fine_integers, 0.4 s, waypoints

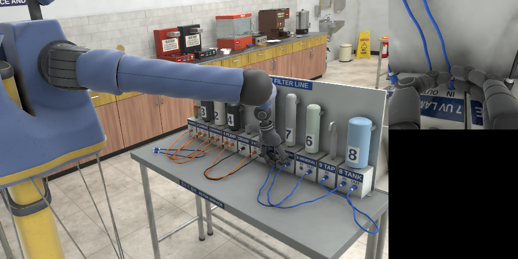R 866 -368 41, 18 -14 -97, 3 99 -14, 1, tips 0 -16 159, 15 4 160, -15 12 161. Camera -224 -1323 788, 52 77 -36, 81 -59 -8
86595,-36788,4077,277,29491,-2141,129,0,-1573,15940,1517,375,16020,-1517,1237,16066

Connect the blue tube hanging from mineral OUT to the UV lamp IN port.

86827,-36601,4253,274,29444,-2137,0,0,-1627,15738,1517,1165,15966,-1517,1482,15919
